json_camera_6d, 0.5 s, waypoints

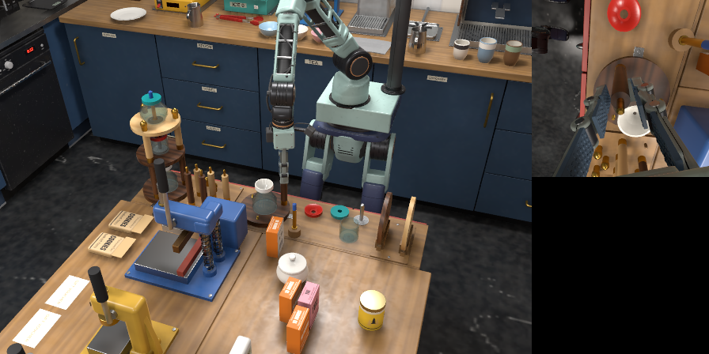R 56 -11 1725, 3 80 60, 5 60 -80, 31. Base. Camera 1172, -3 -80 -60
{"arm": {"position": [0.056, -0.011, 1.725], "rotation": [0.999, -0.052, 0.018, 0.045, 0.600, -0.799], "gripper": 0.031}, "base": [0.000, 0.000, 0.000]}

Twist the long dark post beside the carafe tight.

{"arm": {"position": [0.055, -0.011, 1.725], "rotation": [0.609, -0.491, 0.623, 0.793, 0.350, -0.499], "gripper": 0.012}, "base": [0.000, 0.000, 0.000]}
